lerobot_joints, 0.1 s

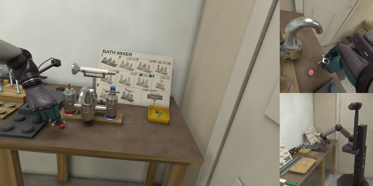R joints -72 53 -59 97 8 74 138, 452 110 68, 20 -16 -97, -50 -87 4, 8, tips 15 30 124, 16 62 126, 7 44 67, -10 40 59, -21 40 54. Torso joints 605. Base. Camera 35 -284 407, 90 23 -36, 29 -95 12
{"j1.pos": -71.8, "j2.pos": 53.4, "j3.pos": -58.7, "j4.pos": 96.5, "j5.pos": 8.4, "j6.pos": 73.9, "j7.pos": 138.1, "grip.pos": 8, "thumb_x.pos": 15.1, "thumb_y.pos": 29.7, "thumb_z.pos": 124.4, "index_x.pos": 16.0, "index_y.pos": 61.6, "index_z.pos": 125.7, "middle_x.pos": 6.7, "middle_y.pos": 43.7, "middle_z.pos": 67.3, "ring_x.pos": -9.5, "ring_y.pos": 40.0, "ring_z.pos": 59.2, "little_x.pos": -21.1, "little_y.pos": 40.5, "little_z.pos": 54.1, "t1.pos": 604.6, "forward.pos": 0.0, "left.pos": 0.0, "turn_left.pos": 0.0}

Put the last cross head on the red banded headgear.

{"j1.pos": -71.4, "j2.pos": 49.2, "j3.pos": -62.0, "j4.pos": 89.8, "j5.pos": 4.6, "j6.pos": 82.3, "j7.pos": 135.3, "grip.pos": 0, "thumb_x.pos": 16.9, "thumb_y.pos": 48.8, "thumb_z.pos": 118.4, "index_x.pos": 18.6, "index_y.pos": 43.4, "index_z.pos": 119.4, "middle_x.pos": 6.6, "middle_y.pos": 43.7, "middle_z.pos": 64.7, "ring_x.pos": -9.6, "ring_y.pos": 40.4, "ring_z.pos": 57.5, "little_x.pos": -20.9, "little_y.pos": 40.4, "little_z.pos": 52.3, "t1.pos": 604.6, "forward.pos": 0.1, "left.pos": -0.1, "turn_left.pos": 0.0}
